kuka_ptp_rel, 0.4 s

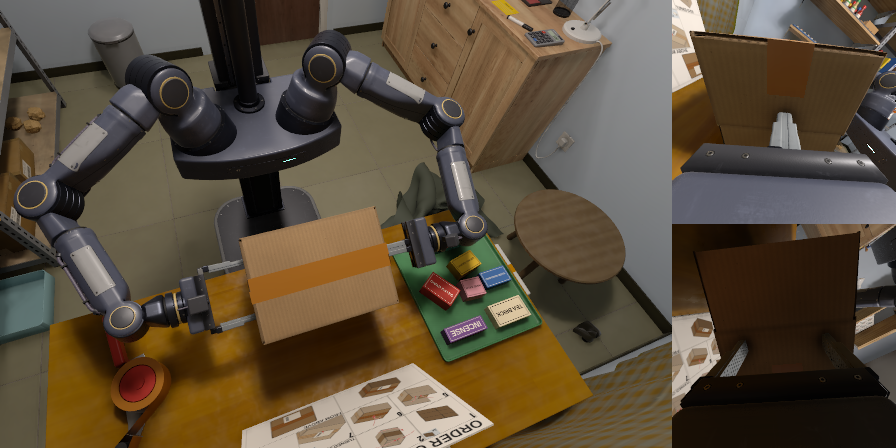R joints 57 90 73 75 -20 70 -70, 525 -137 180, -3 99 -15, -89 4 46, 108. L joints 56 90 73 65 -18 82 -73, 531 177 180, -9 -99 -12, -89 3 46, 0. Torso joints 564. Base. Camera 838 -96 918, -47 23 -85, 34 94 7

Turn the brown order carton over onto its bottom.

R: PTP_REL {A1 -1.33, A2 -0.63, A3 -3.00, A4 -1.77, A5 5.64, A6 1.09, A7 12.29}
R: GRIP(107.8)
L: PTP_REL {A1 -0.78, A2 -0.26, A3 -3.14, A4 -1.96, A5 5.77, A6 1.54, A7 12.96}
